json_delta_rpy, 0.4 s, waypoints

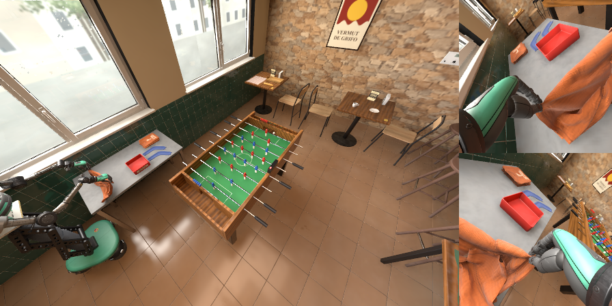R 595 -69 181, 6 1 -100, 98 18 6, 0, tips 16 40 124, 23 53 126, 5 49 126, -13 47 121, -28 49 109. L 513 283 175, 5 0 -100, -100 3 -5, 0, tips 15 -38 126, 22 -52 126, 9 -52 126, -13 -47 121, -28 -49 109. Base. Camera 797 -1573 1436, 48 46 -74, 64 -76 -6

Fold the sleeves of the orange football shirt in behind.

{"right": {"position": {"x": -21.0, "y": 1.1, "z": 44.2}, "rotation": {"roll": 0.5, "pitch": -3.5, "yaw": -1.0}, "thumb": {"thumb_x": 5.1, "thumb_y": 40.0, "thumb_z": -23.9}, "index": {"index_x": -4.9, "index_y": -26.2, "index_z": -13.2}, "middle": {"middle_x": 0.4, "middle_y": -13.1, "middle_z": -7.7}, "little": {"little_x": 0.1, "little_y": 0.2, "little_z": 0.0}}, "left": {"position": {"x": -4.2, "y": 4.4, "z": 34.1}, "rotation": {"roll": -0.1, "pitch": -3.6, "yaw": 0.5}, "thumb": {"thumb_x": 6.3, "thumb_y": -46.0, "thumb_z": -26.0}, "index": {"index_x": -3.1, "index_y": 26.1, "index_z": -13.0}, "middle": {"middle_x": -4.1, "middle_y": 14.2, "middle_z": -7.2}, "ring": {"ring_x": 0.0, "ring_y": 0.3, "ring_z": 0.0}, "little": {"little_x": 0.1, "little_y": -0.4, "little_z": 0.0}}, "base": {"forward": 0.0, "left": 0.1, "turn_left": 0.0}}
